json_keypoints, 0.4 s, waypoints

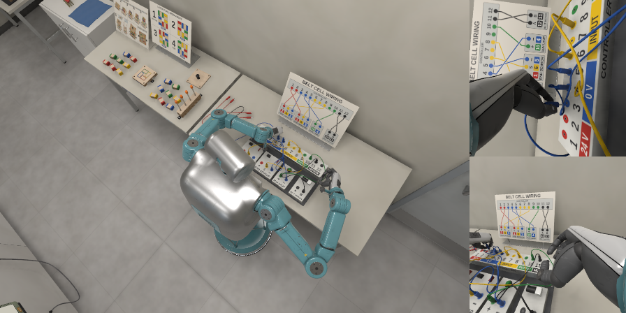R 376 -323 1061, 6 71 -70, 100 -9 0, 9, tips 17 30 106, 18 64 108, 7 44 75. L 500 57 924, 25 43 -87, -84 54 2, 1, tips 14 -35 125, 16 -57 126, 7 -45 62. Base. Camera -136 -397 2387, 23 34 -91, 62 -77 -13
{"right": {"points": [368.3, -407.8, 1145.9, 361.8, -321.5, 1061.5, 390.4, -324.2, 1061.5], "thumb": [17.4, 29.9, 106.3], "index": [17.7, 63.7, 107.7], "middle": [6.6, 43.5, 74.5]}, "left": {"points": [469.6, 6.2, 1028.4, 490.9, 63.1, 924.3, 508.7, 51.6, 923.8], "thumb": [13.7, -34.9, 125.0], "index": [16.0, -57.1, 126.3], "middle": [6.6, -45.1, 62.4]}, "base": [0.0, 0.0, 0.000]}

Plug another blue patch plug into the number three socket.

{"right": {"points": [368.4, -408.0, 1145.9, 362.0, -321.7, 1061.6, 390.4, -324.3, 1061.6], "thumb": [17.4, 29.8, 106.4], "middle": [6.6, 43.6, 74.7]}, "left": {"points": [469.5, 6.3, 1028.2, 491.2, 62.9, 924.1, 508.2, 51.9, 923.7], "thumb": [14.5, -44.5, 122.7], "index": [17.8, -46.8, 123.2], "middle": [6.6, -45.1, 63.9]}}
